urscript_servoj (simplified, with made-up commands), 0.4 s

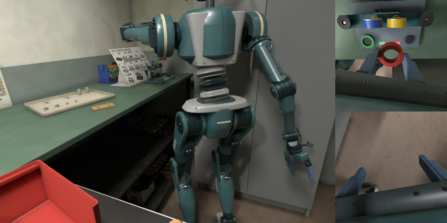R joints -42 7 27 56 10 -31 57, -156 -444 494, -27 -21 -94, -96 -5 29, 110. L joints 96 28 -85 78 94 -99 91, 532 140 1073, -1 0 -100, 65 -76 -1, 49. Torso joints 424. Base. Camera -870 368 1181, 93 -16 -34, -19 -98 -5
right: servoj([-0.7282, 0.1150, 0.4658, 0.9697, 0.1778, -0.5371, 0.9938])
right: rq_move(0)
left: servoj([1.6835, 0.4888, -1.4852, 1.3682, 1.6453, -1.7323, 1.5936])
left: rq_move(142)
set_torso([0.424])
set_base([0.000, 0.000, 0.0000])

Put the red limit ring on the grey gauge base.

right: servoj([-0.7270, 0.1148, 0.4659, 0.9673, 0.1772, -0.5348, 0.9939])
left: servoj([1.5780, 0.2965, -1.5317, 1.1162, 1.5581, -1.6118, 1.5225])
left: rq_move(156)
set_base([0.000, 0.000, 0.0001])
